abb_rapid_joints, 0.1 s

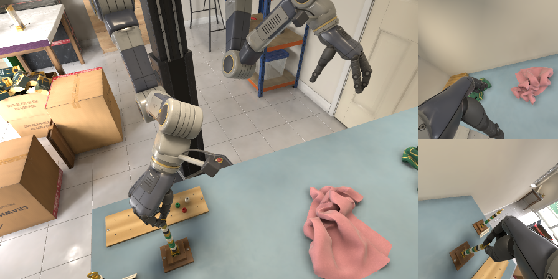R joints 2 37 2 75 -36 -96 61, 563 -343 992, 1 0 -100, 27 -96 1, 0, tips 8 40 123, 17 49 124, 7 45 63, -10 42 56, -22 42 51. L joints -31 41 34 107 -29 -97 1, 536 200 1121, 8 -4 -100, -94 -34 -6, 96, tips 15 12 123, 21 -106 124, 4 -106 125, -13 -107 122, -28 -104 102. Torso joints 702. Base. Camera 863 -360 1485, -64 33 -69, 52 85 -8
T_ROB_R: MoveAbsJ [2.2,36.7,2.1,75.3,-36.1,-95.5,61.4], vmax, fine, tool0;
T_ROB_R: g_MoveTo 0.0;
T_ROB_R: Set_thumb [8.4,40.4,123.1];
T_ROB_R: Set_index [17.1,48.8,124.4];
T_ROB_R: Set_middle [6.7,44.6,63.0];
T_ROB_R: Set_ring [-9.6,42.2,56.1];
T_ROB_R: Set_little [-21.9,41.7,51.3];
T_ROB_L: MoveAbsJ [-31.0,41.3,33.8,107.0,-29.0,-97.3,1.4], vmax, fine, tool0;
T_ROB_L: g_MoveTo 96.0;
T_ROB_L: Set_thumb [15.0,12.0,123.1];
T_ROB_L: Set_index [21.1,-105.6,124.2];
T_ROB_L: Set_middle [4.0,-106.2,125.3];
T_ROB_L: Set_ring [-12.6,-106.9,121.5];
T_ROB_L: Set_little [-28.2,-104.4,102.2];
Set_torso [701.7];
Set_base [0.0,0.0,0.0];

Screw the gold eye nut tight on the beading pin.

T_ROB_R: MoveAbsJ [2.2,36.8,2.2,75.1,-36.1,-95.8,61.3], vmax, fine, tool0;
T_ROB_R: Set_thumb [14.9,34.4,123.6];
T_ROB_R: Set_index [16.1,58.3,124.9];
T_ROB_R: Set_middle [6.2,44.6,69.0];
T_ROB_R: Set_ring [-9.7,40.8,62.1];
T_ROB_R: Set_little [-20.9,39.7,55.3];
